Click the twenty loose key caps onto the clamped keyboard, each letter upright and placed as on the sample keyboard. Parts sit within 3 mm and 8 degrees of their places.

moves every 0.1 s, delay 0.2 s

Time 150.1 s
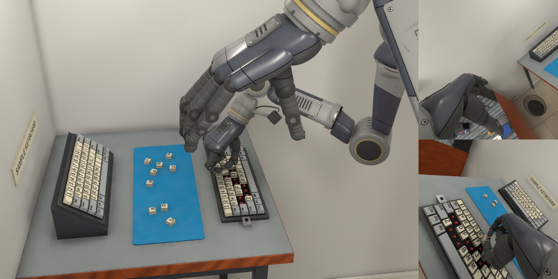C532 R508678500499600500426499433005t517533607i518559608m506545563r490543555l478542551e593651497 L509569367501600501600499502096t515512623i521394624m504394625r487393622l472396602e561575322

R518503481500463500500e489497513
R517504482500464500500
R517505483500465500500
R515506485499470500500
R510507490500480499500
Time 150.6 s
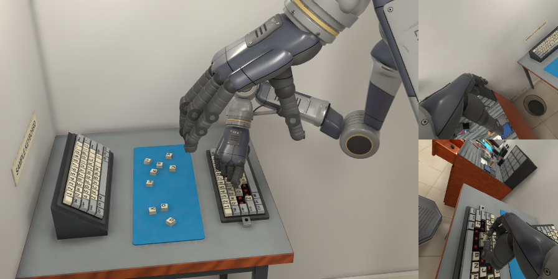C532 R517680490500600500486500401005t517533607i518559608m506545563r490543555l478542551e588649503 L509569367501600500600499502096t515512623i521394624m504394625r487393622l472396602e561575322

R505505495500490499500
R502502499500496500500
hold
R501500500
hold
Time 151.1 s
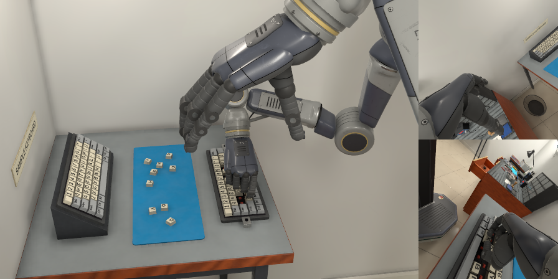C532 R521682486500600500513500401005t517533607i518559608m506545563r490543555l478542551e586649504 L509569367501600500600499502096t515512623i521394624m504394625r487393622l472396602e561575322

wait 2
R501500501500501500500
R501501501500502500500
R501502500
R501502500
hold
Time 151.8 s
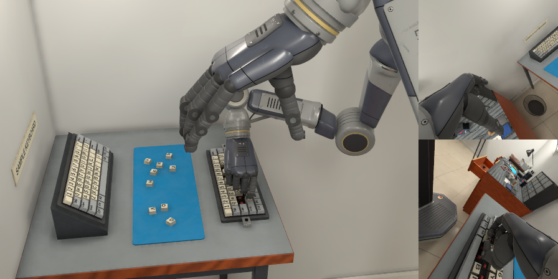C532 R521683486500600500511500401005t517533607i518559608m506545563r490543555l478542551e586649503 L509569367501600500600499502096t515512623i521394624m504394625r487393622l472396602e561575322

hold
hold
Rt500503499i500496498
Rt501500500i500499500
Rt500498500i500502500
Rt500496501i500503500
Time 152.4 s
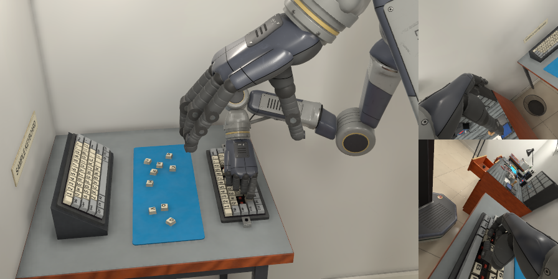C532 R521683486500600500511500401005t517533607i518559608m506545563r490543555l478542551e586649503 L509569367501600500600499502096t515512623i521394624m504394625r487393622l472396602e561575322

Rt499495501i499507500m500500501r500499501l500500501
Rt500498500m500499505r500498504l501498504
Ri499503500m500499506l500499503
Rm500500506r500498506l501498505
R501499501t500500499m500500506r500500504l500500503
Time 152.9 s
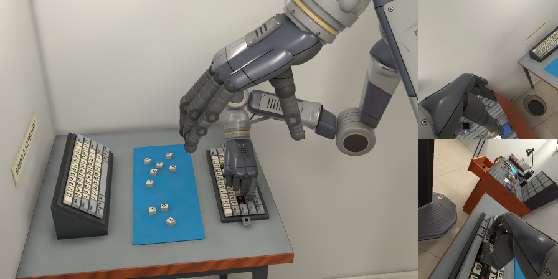C532 R521683486500600500511500401012t517528607i517566608m506544567r490541559l478540554e586649503 L509569367501600500600499502096t515512623i521394624m504394625r487393622l472396602e561575322

R501496503502500501500m500499505r500500503l500500503
R499496508504500501500m500499504r500500502l500500502
R498499515506500501500r500500502
R498502515505500500500r500500502l501500501
R499505508r500500502l501500501
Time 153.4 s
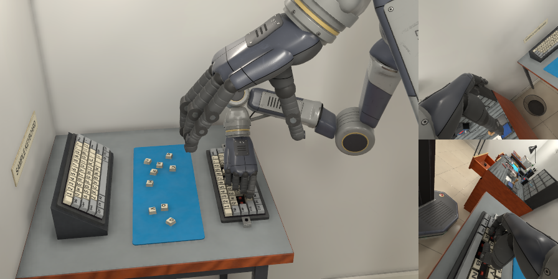C532 R520682489499600506511506401011t517529606i517566608m506543574r490541564l478540558e586649504 L509569367501600501600499502096t515512623i521394624m504394625r488393622l472396602e561575322

R500508502
R501509500r500499501
R502509500i500501501l500499501
R502508501501500500500
R502503502500500500500i499502503
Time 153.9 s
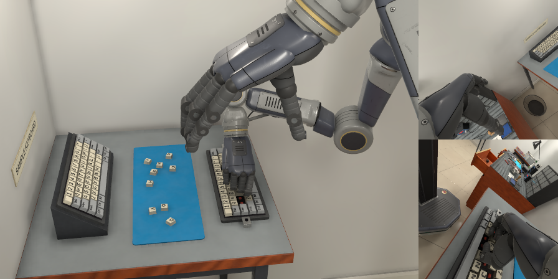C532 R519684491499600507511507401010t517529606i518563605m506543574r490540566l479539559e585648505 L509569366500600501600500502096t515512623i521394624m504394625r487393622l472396602e561575322

R502494502498500500500i499503504
R499487500496502500500i499503504
R493485496495504500500i500501501
R482488489496510500500
R469492481498517500500i500499499
